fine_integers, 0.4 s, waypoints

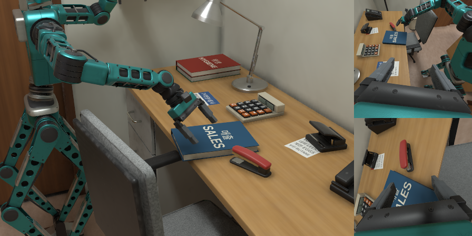R 456 -595 852, 53 -38 -76, -84 -39 -38, 94. L 425 37 1170, -15 -75 -64, -96 26 -7, 94. Camera -98 -1781 1522, 33 84 -43, 93 -37 -2
45583,-59544,85241,23805,-17332,10944,9350,42491,3661,117004,14208,-19158,7499,9400

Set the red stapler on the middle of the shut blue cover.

55418,-66685,83836,21637,-13718,9153,9351,42505,3669,117002,14204,-19154,7496,9400
